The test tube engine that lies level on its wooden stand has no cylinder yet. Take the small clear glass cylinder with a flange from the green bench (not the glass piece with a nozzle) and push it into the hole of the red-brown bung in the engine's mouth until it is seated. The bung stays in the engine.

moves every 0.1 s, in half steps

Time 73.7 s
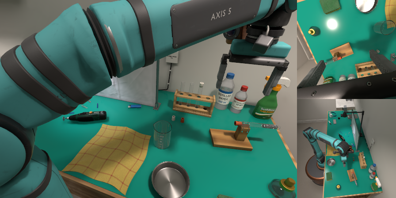C533 R563550346500600500406500533110

R497498498500500500460
R486500503500500500460
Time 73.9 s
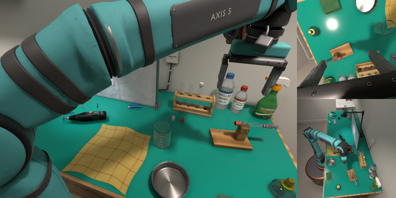C533 R562551346500600500406500533093

R472506511500500500460
R444516522500496500460
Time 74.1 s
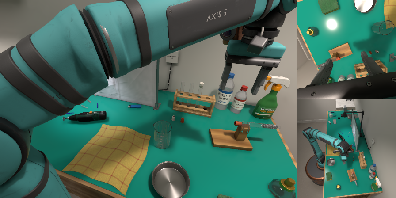C533 R560551347500600500406500533070

R418526534503492499460
R396536544503484499460
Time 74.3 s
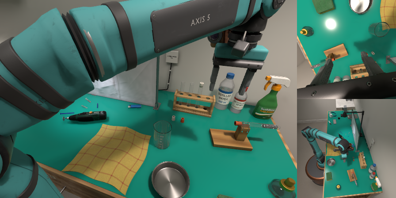C533 R554554350500600500405500531070

R381542552504476500460
R374546556504472500466
